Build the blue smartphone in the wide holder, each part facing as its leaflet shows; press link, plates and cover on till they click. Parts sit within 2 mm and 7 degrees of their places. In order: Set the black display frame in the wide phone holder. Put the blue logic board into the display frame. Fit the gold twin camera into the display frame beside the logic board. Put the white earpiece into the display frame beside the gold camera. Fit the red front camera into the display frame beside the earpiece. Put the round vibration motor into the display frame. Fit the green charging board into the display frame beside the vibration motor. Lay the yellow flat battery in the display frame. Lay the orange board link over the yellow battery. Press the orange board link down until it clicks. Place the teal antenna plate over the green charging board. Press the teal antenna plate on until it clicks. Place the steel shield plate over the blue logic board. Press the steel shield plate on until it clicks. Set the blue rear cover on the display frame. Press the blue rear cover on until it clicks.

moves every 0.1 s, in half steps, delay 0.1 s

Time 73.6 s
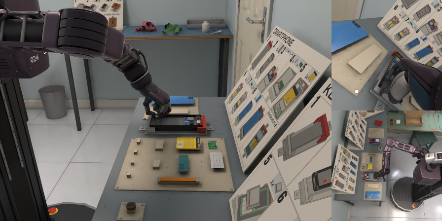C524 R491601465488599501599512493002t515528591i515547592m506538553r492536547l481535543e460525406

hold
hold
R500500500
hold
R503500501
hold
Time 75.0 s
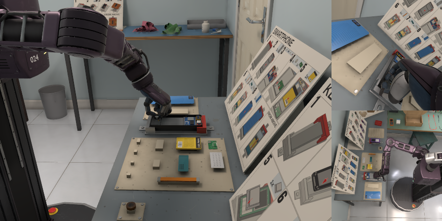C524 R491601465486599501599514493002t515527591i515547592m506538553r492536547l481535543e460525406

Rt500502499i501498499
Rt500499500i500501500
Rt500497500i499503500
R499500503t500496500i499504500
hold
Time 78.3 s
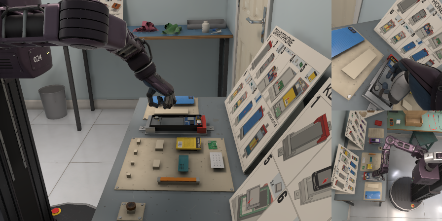C524 R496593463486599501599514493005t515527590i515552592m505537562r492534556l482533550e463521404

R505502502 B528498501
B513499500
hold
hold
hold
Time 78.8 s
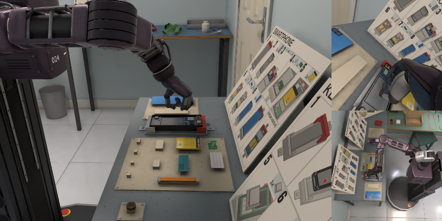C524 R506594462486599501599514493005t515527590i515552592m505537562r492534556l482533550e475521402

hold
hold
hold
hold
R503500494502488499500t500496500i500504500
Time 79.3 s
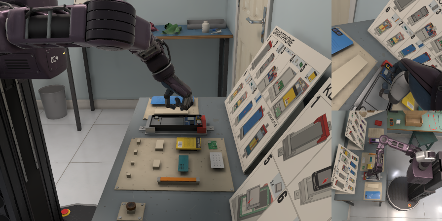C524 R507594462485599501599515493005t515527590i515552592m505537562r492534556l482533550e474521402

R513502483501472497500
R523502468502454496500
R528502461504442495500
R530504455506436494500e467492445
R532506454506432494500e471488457
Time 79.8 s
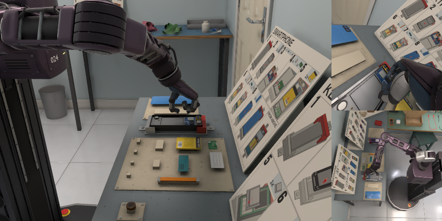C524 R511595456488599499596512523011t515523590i515556592m505537562r492534556l482533550e471521395

R532506454506430494500e479486471
R533504456506432494500
R532502459505438493500
R532500459504440491500e481546471
R530502460505438493500
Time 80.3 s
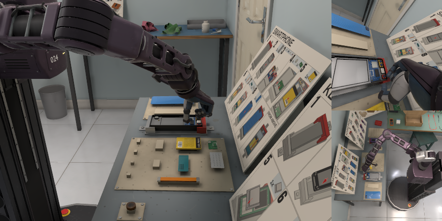C524 R519596445493600498572506569011t515523590i515556592m505537562r492534556l482533550e466519387

R530504455506434494500
R531504457506430494500
R529506458505430493500
R526510465505436493500
R523516468504448495500
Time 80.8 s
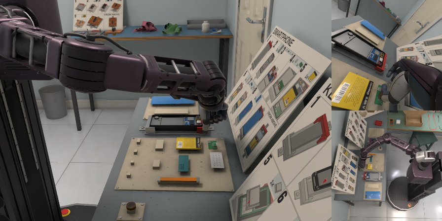C524 R527597435498600501527500596011t515523590i515556592m505537562r492534556l482533550e465536386

R515522478502468496500
R507526489501484497500
R501524497
R500518500
hold
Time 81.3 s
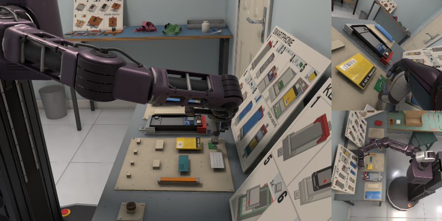C524 R530602431500600503507497600011t515523590i515556592m505537562r492534556l482533550e468543393

hold
hold
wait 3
R498510504e500502504
R498520504e502506508
R498524504
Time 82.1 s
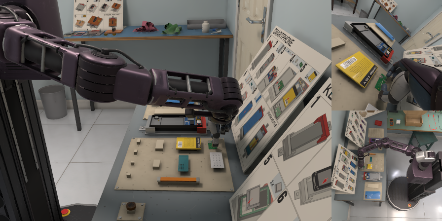C524 R530604431500600502508498600011t515523590i515556592m505537562r492534556l482533550e469543394

R499516503
R499506503
hold
R499502503500498500500i499500500
Rt499500501
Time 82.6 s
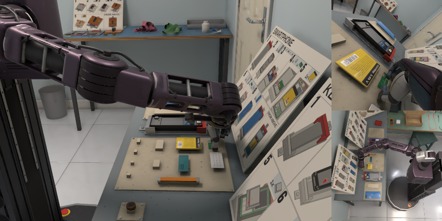C524 R530607431500600502508498600011t515523590i515556591m505537562r492534556l482533550e469545395

Ri499500501
R498502501
Rt500504501i500496501
Ri500495500
R498504501i501495500
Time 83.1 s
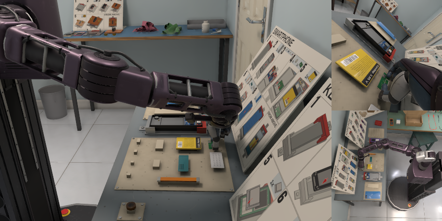C524 R530606431500600503507497600008t514525591i515554592m505537562r492534556l482533550e469545396

Rt500498500i500495500
Rt500499499i500498499
Rt501503498i501497498m500500498r500500498l500500498
Rm500500497l501500498
Ri501497499r500500497l501500498
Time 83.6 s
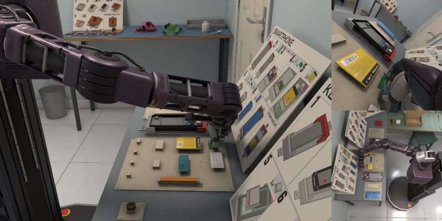C524 R530607431500600503507497600007t514525590i515551591m505537561r492534555l482533549e469545396

Ri500496499m500500497l501500498
Rr500500498l500500498
hold
Rm500500497r500500498l500500498
R497486502
R495458503
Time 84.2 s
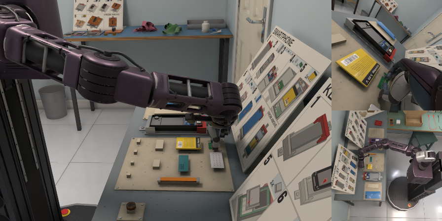C524 R530607431500600503507497600006t514525590i515551591m505537556r492533551l482533546e469545396

R474444519499502498500t500504499m500501499r500501498l500501499
R440452541497502499500e469456442
R412472559496500500500
R398486567494500501500
R395496571494500501500t500505498i501495498r499501499l500501499
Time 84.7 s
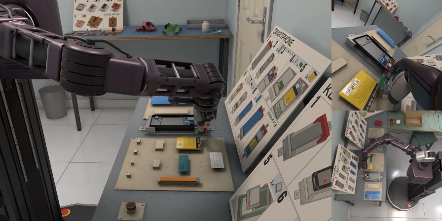C524 R519598438501600500507500600007t514525591i515551592m505538554r492534549l482534544e464537386

R395500571494500501500e482472476
R401500568494500501500e495472491
R405500563e503470501
R423502551497500502500
R446504535
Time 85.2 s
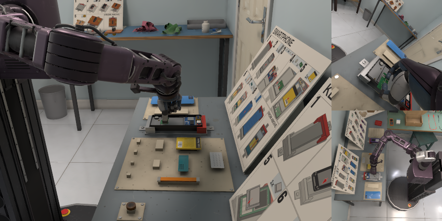C524 R496598453501600495508505600007t514525591i515551592m505538554r491535548l482535543e461530381

R472506520
R489508509
R496506505
R499504503
hold
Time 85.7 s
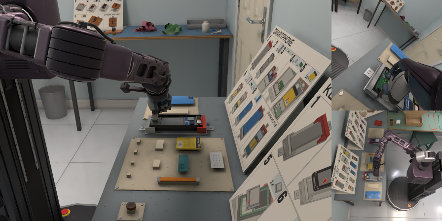C524 R491599457500600495508505600007t514525591i515551592m505538554r491535548l482535543e462529382

hold
hold
R499502498500502504500
R499504498501506511500
R499506498
R500504500
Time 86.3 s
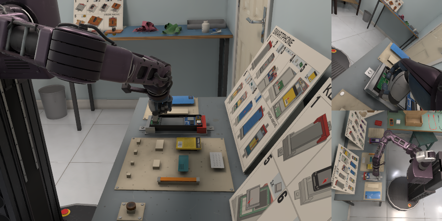C524 R491600456496600495510505599007t514525591i515551592m505538554r491535548l482535543e462530382

R501502502
hold
R502502503
hold
R501502502
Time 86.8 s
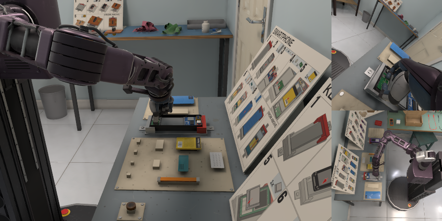C524 R491601456495600495510505599007t514525591i515551592m505538554r491535548l482535543e462531382

hold
hold
R498500501
hold
R496500500
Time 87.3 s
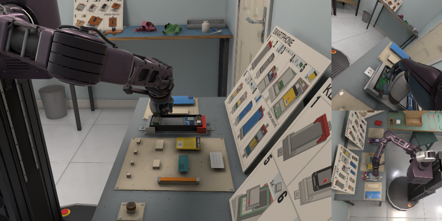C524 R491601456495600495510505599007t514525591i515551592m505538554r491535548l482535543e462531383

hold
hold
R499500503
R501500502
hold
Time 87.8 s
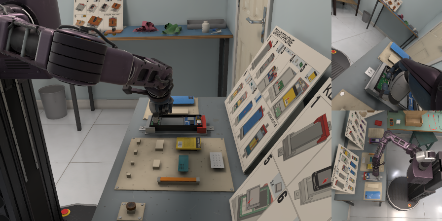C524 R491601456495600495510505599007t514525591i515551592m505538554r491535548l482535543e462531382

hold
R499498503
hold
hold
Rt501502499i500498499
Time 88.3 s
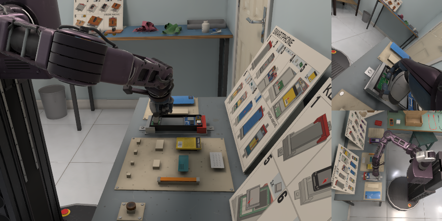C524 R491601456495600495510505599007t514525591i515551592m505538554r491535548l482535543e462531382

Rt501500500i500499500
Rt500498500i500502500
Rt499497500i500503500
Rt500499500i500504500m500500501r500500501l500500501
Rm500499504l500498502
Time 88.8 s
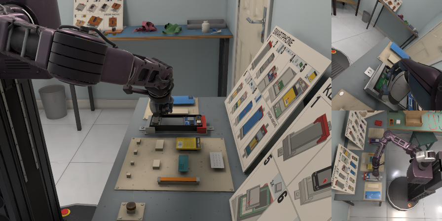C524 R491601456495600495510505599010t514523591i515553592m505538555r491535548l482535543e462531383

Rm500499506r500499505l501498503
Rt500501500m500499505l500499502
R498492501m500500503r500500503
R498478501m500500502r500500502l500500501
R498466501r500500502
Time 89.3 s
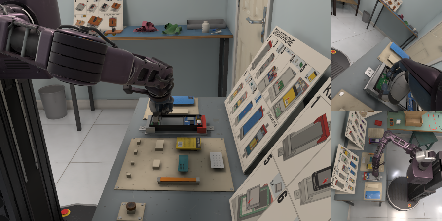C524 R491600456495600495510505599009t514524591i515555592m505537561r491534553l482533547e462531382

R499464503l500500501
R499470503l500500501
Rr500500501l501500501
Rl501500501
Rl500500501
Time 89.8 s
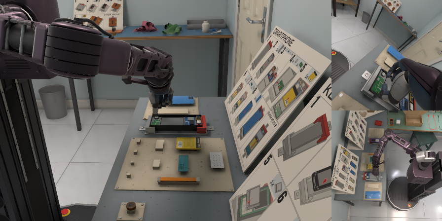C524 R491594456495600495510505599009t514524591i515555592m505537562r491534555l482533549e461528381

Rl500500502
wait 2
Rt500499501i499501502
Rt501494507i498508508
Rt500482513i498520513
Rt501474512i499527510
Rt499474505i500523503
Rt498484500i500512498
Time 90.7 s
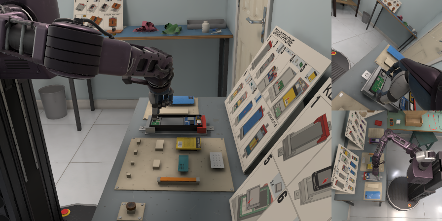C524 R491594456495600495510505599037t515507604i512577606m505537562r491534555l482533550e461528381

Rt498491498
hold
hold
R500500500500502500500t499502501i500498501
R505500493502514503500t500506501i500495501
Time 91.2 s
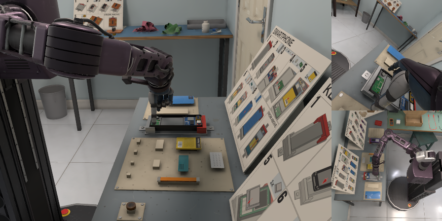C524 R491594456495600495510505599061t513489603i512589604m505537562r491534555l482533550e461528381

R513500483506530506500i500495501e485494481
R524500470511550507500t500504501
R532500459514564508500
R533500453517572509500
R535500452517574509500
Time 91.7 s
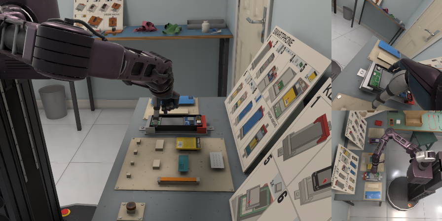C524 R495594451490599504537500593052t513495605i513583605m505537562r491534555l482533550e457527377

R534500455517574509500
R534500455517574509500e469496474
R533500453517574509500
R533502453518574511500
R533502453516574512500
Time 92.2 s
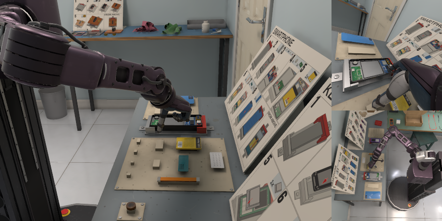C524 R504594441490597523583495555052t512495605i513583605m505537562r491534555l482533550e449527370

R532502454516574512500
R527502462515570510500
R521506472513562506500
R516512479509542504500
R512518484
